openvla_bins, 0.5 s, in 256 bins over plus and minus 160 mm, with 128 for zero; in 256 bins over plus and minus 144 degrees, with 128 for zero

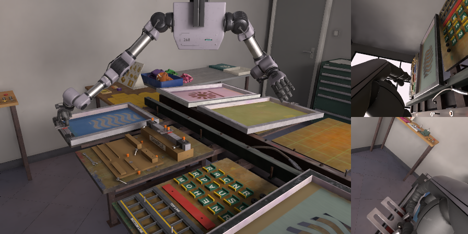R -657 46 1619, -2 95 32, -71 -24 66, 6, tips 16 31 108, 22 60 109, 5 44 74, -11 40 66, -27 37 59. L 508 -86 1272, 49 86 -17, 44 -8 89, 96, tips 15 12 123, 26 -105 124, 5 -106 125, -16 -106 122, -40 -102 103. Base. Camera 668, 0 -93 -36

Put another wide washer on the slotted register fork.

128 126 127 128 128 128 0 129 130 127 128 126 127 128 128 124 128 128 125 128 128 126 128 128 128 128 128 128 255 128 128 128 128 128 128 128 128 128 128 128 128 128 128 128 128 128 128
